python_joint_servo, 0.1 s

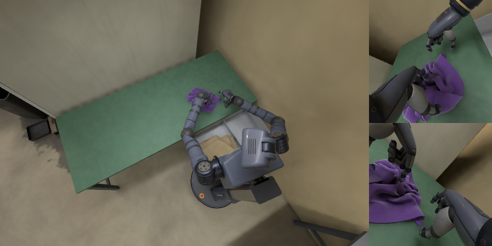R joints 32 44 -48 95 15 -41 46, 632 -237 886, 34 5 -94, 93 13 35, 48, tips 15 3 124, 15 90 125, 6 43 75, -10 40 66, -21 39 59. L joints 57 0 -53 58 48 -66 -11, 628 -71 908, -5 6 -100, -60 80 8, 47, tips 15 -5 124, 15 -89 125, 6 -43 75, -10 -40 66, -22 -39 60. Torso joints 755. Base. Camera 23 376 2183, 35 -15 -92, -36 -93 1
right.servo_j([0.558, 0.775, -0.832, 1.663, 0.266, -0.712, 0.804])
right.gripper.move(0.048)
right.move_thumb(0.015, 0.003, 0.124)
right.move_index(0.015, 0.090, 0.125)
right.move_middle(0.006, 0.043, 0.075)
right.move_ring(-0.010, 0.040, 0.066)
right.move_little(-0.021, 0.039, 0.059)
left.servo_j([0.987, 0.004, -0.922, 1.015, 0.846, -1.151, -0.194])
left.gripper.move(0.047)
left.move_thumb(0.015, -0.005, 0.124)
left.move_index(0.015, -0.089, 0.125)
left.move_middle(0.006, -0.043, 0.075)
left.move_ring(-0.010, -0.040, 0.066)
left.move_little(-0.022, -0.039, 0.060)
torso.move(0.755)
base.move(0.000, 0.000, 0.000)

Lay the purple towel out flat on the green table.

right.servo_j([0.571, 0.740, -0.836, 1.652, 0.214, -0.791, 0.866])
right.gripper.move(0.041)
right.move_thumb(0.015, 0.008, 0.124)
right.move_index(0.015, 0.085, 0.126)
left.servo_j([1.004, -0.021, -0.935, 0.965, 0.830, -1.161, -0.182])
left.gripper.move(0.039)
left.move_thumb(0.015, -0.010, 0.124)
left.move_index(0.015, -0.084, 0.125)
left.move_middle(0.006, -0.044, 0.074)
left.move_little(-0.021, -0.038, 0.060)
